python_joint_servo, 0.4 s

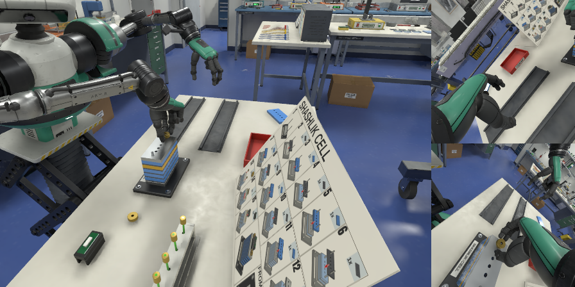R joints 109 36 -97 105 121 -58 -40, 417 20 121, 0 -1 -100, -19 98 -1, 28, tips 15 26 124, 23 68 126, 6 69 126, -10 41 58, -21 40 53. L joints 70 102 -46 131 91 -63 23, 413 322 183, 1 -1 -100, -98 20 -1, 77, tips 15 -1 124, 24 -93 126, 6 -93 125, -10 -40 66, -21 -39 60. Torso joints 230. Base. Camera 776 -516 496, -30 78 -54, 93 36 0
right.servo_j([1.897, 0.630, -1.694, 1.824, 2.107, -1.006, -0.701])
right.gripper.move(0.028)
right.move_thumb(0.015, 0.026, 0.124)
right.move_index(0.023, 0.068, 0.126)
right.move_middle(0.006, 0.069, 0.126)
right.move_ring(-0.010, 0.041, 0.058)
right.move_little(-0.021, 0.040, 0.053)
left.servo_j([1.219, 1.781, -0.808, 2.294, 1.593, -1.099, 0.410])
left.gripper.move(0.077)
left.move_thumb(0.015, -0.001, 0.124)
left.move_index(0.024, -0.093, 0.126)
left.move_middle(0.006, -0.093, 0.125)
left.move_ring(-0.010, -0.040, 0.066)
left.move_little(-0.021, -0.039, 0.060)
torso.move(0.230)
base.move(0.000, 0.000, 0.000)

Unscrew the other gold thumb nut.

right.servo_j([2.211, 0.659, -1.977, 2.110, 1.606, -0.703, 0.428])
right.gripper.move(0.029)
right.move_middle(0.006, 0.069, 0.125)
right.move_ring(-0.010, 0.039, 0.063)
right.move_little(-0.022, 0.040, 0.058)
left.servo_j([1.217, 1.780, -0.805, 2.294, 1.592, -1.100, 0.410])
left.move_middle(0.006, -0.092, 0.125)
